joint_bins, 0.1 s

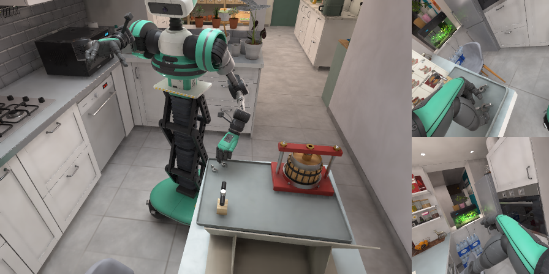R joints 84 39 -65 131 -157 82 -52, 468 16 516, 59 68 -43, 81 -49 32, 96, tips 15 -12 123, 21 106 124, 4 106 125, -13 107 122, -28 104 102. L joints -36 12 37 126 51 -68 -35, 262 392 46, 0 -2 -100, -98 20 0, 20, tips 15 -22 124, 15 -71 125, 6 -44 74, -10 -40 66, -21 -39 60. Torso joints 455. Base. Camera 1086 733 826, -71 -37 -59, -46 89 0

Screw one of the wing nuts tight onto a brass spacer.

128 128 128 128 128 128 128 255 128 128 128 128 128 128 128 128 128 128 128 128 128 128 128 129 128 127 126 127 129 127 53 128 128 128 128 128 128 128 128 128 128 128 128 128 128 128 128 128 128 128
